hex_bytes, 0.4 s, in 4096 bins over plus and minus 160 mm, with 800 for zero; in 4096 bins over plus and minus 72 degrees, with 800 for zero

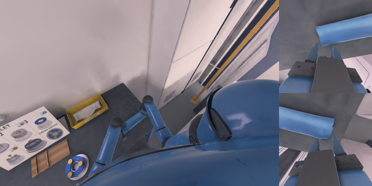R 44 845 376, -8 100 -3, 47 6 88, 46. L -133 845 232, 4 100 7, 96 -6 28, 45. Base. Camera 906, 0 81 58, 100 0 0

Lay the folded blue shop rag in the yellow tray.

8A38668487FF7F599381A8B57C58498037F566E841800800800
